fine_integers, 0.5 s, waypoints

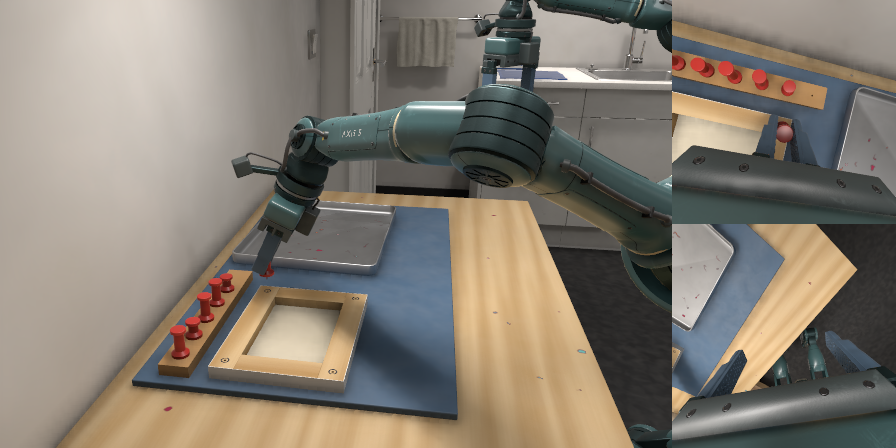R 476 -2 264, 0 0 -100, 0 -100 0, 110. L 538 516 79, 32 27 -91, 64 -77 0, 18. Base. Camera -145 966 457, 70 -61 -36, -66 -75 0
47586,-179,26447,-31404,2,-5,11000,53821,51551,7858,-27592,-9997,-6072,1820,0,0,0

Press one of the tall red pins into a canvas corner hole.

47587,-183,26447,-31407,0,-8,11000,53825,51591,7166,-27598,-9985,-6056,49,-22,-5,2
